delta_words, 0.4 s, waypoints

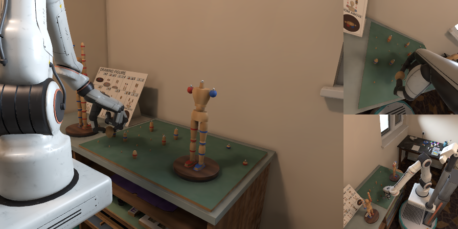R -236 361 918, 1 100 0, 94 -1 35, 14, tips 24 41 154, 25 89 156, 9 63 90, -14 60 80, -31 60 72. Base. Camera 435, 1 29 96, 100 -4 0

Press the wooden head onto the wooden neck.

R right 114 up 100 near 11 ccw 12 close 14t501507498i501493497m500500500r500500500l501500500 B500500500
